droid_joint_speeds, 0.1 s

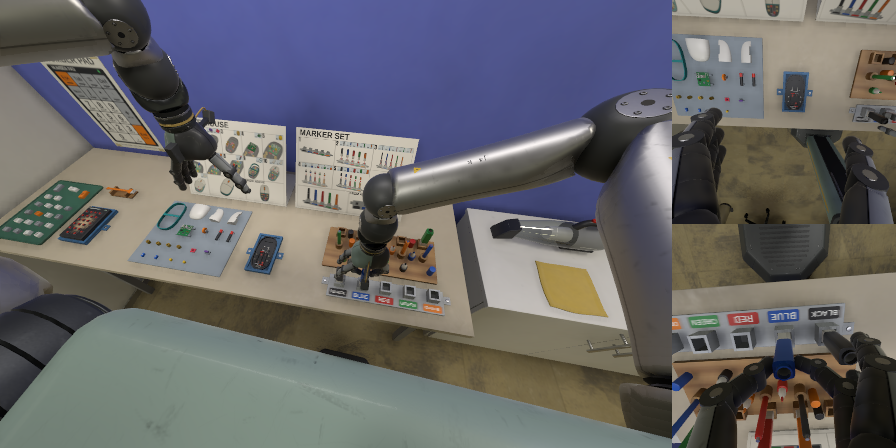R joints 101 9 -117 113 -63 0 100, 397 -11 112, 0 -1 -100, -4 100 -1, 17, tips 0 -18 144, 23 78 145, 0 17 146, -23 78 145. L joints 147 59 -138 116 -83 25 -134, 447 378 329, 0 0 -100, 0 -100 0, 126, tips 0 76 145, 23 -74 147, 0 -74 147, -23 -74 147. Torso joints 806. Base. Camera 126 17 703, 57 12 -81, 21 -98 0

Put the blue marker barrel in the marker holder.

[-0.05, -0.01, -0.03, -0.02, 0.02, -0.05, -0.02, 0.98, 0.000, 0.000, 0.000, 0.000, 0.000, 0.000, 0.000, 0.000, 0.000, 0.000, 0.000, 0.000, 0.00, 0.00, 0.00, 0.00, 0.00, 0.00, 0.00, 0.00, 0.000, 0.000, 0.000, 0.000, 0.000, 0.000, 0.000, 0.000, 0.000, 0.000, 0.000, 0.000, 0.000, 0.000, 0.000, 0.00]
